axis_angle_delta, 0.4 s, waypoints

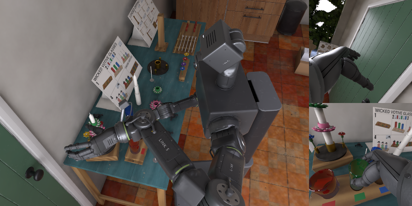R 416 -137 916, 44 37 -82, 64 -77 0, 48, tips 12 8 104, 18 69 105, 3 69 105, -11 64 102, -23 64 92. L 541 234 1449, 91 -33 -26, -39 -90 -21, 81, tips 13 10 103, 18 -89 104, 3 -89 105, -11 -90 102, -24 -88 86. Base. Camera 301 610 2066, 1 -62 -78, -100 4 -5

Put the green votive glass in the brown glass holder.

right position: 0.0 -0.1 -1.1; rotation: 0.71 -0.71 -0.04 0.1; gripper: 3.3; thumb: 0.1 2.8 -0.6; index: -0.1 -1.7 -0.3; middle: 0.0 -1.0 -0.2; ring: 0.1 -0.3 -0.1; little: 0.0 0.0 0.0
left position: 0.0 0.0 0.0; rotation: 0.68 -0.69 -0.23 0.1
base: 0.0 0.0 0.0
